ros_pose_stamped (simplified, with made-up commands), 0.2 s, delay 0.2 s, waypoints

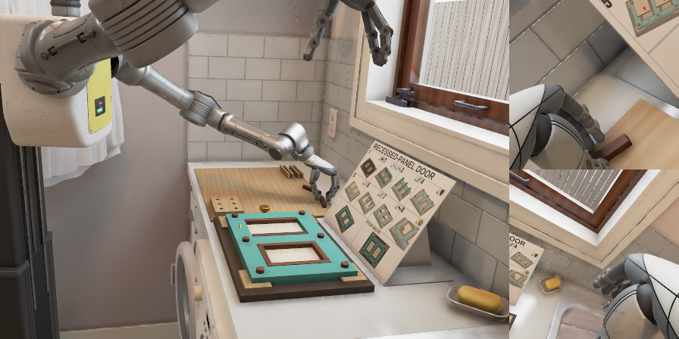R 626 -316 528, 0 0 -100, 99 -11 0, 104, tips 9 -10 133, 25 112 135, 7 113 135, -11 113 131. L 763 335 37, 5 -1 -100, -100 7 -5, 20, tips 16 -32 134, 25 -68 136, 6 -68 135, -12 -70 131. Base. Camera 423 -1147 560, 7 96 -28, 100 -6 5
right_pose: {position: {x: 0.6261, y: -0.3160, z: 0.5278}, orientation: {x: -0.743, y: -0.669, z: 0.001, w: 0.002}}
right_gripper: {position: 0.1037}
right_thumb: {thumb_x: 0.0088, thumb_y: -0.0099, thumb_z: 0.1331}
right_index: {index_x: 0.0249, index_y: 0.1122, index_z: 0.1349}
right_middle: {middle_x: 0.0065, middle_y: 0.1127, middle_z: 0.1353}
right_ring: {ring_x: -0.0114, ring_y: 0.1131, ring_z: 0.1313}
left_pose: {position: {x: 0.7627, y: 0.3349, z: 0.0367}, orientation: {x: -0.681, y: 0.732, z: -0.019, w: 0.016}}
left_gripper: {position: 0.0200}
left_thumb: {thumb_x: 0.0155, thumb_y: -0.0322, thumb_z: 0.1344}
left_index: {index_x: 0.0245, index_y: -0.0684, index_z: 0.1356}
left_middle: {middle_x: 0.0062, middle_y: -0.0685, middle_z: 0.1354}
left_ring: {ring_x: -0.0117, ring_y: -0.0695, ring_z: 0.1314}
base: {forward: 0.0000, left: 0.0000, turn_left: 0.000}

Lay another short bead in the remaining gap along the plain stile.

right_pose: {position: {x: 0.6261, y: -0.3153, z: 0.5280}, orientation: {x: -0.743, y: -0.669, z: 0.001, w: 0.001}}
left_pose: {position: {x: 0.7620, y: 0.3355, z: 0.0233}, orientation: {x: -0.679, y: 0.734, z: -0.018, w: 0.014}}
left_gripper: {position: 0.0209}
left_thumb: {thumb_x: 0.0154, thumb_y: -0.0318, thumb_z: 0.1346}
left_middle: {middle_x: 0.0061, middle_y: -0.0684, middle_z: 0.1354}
left_ring: {ring_x: -0.0117, ring_y: -0.0690, ring_z: 0.1314}
base: {forward: 0.0000, left: 0.0002, turn_left: 0.000}
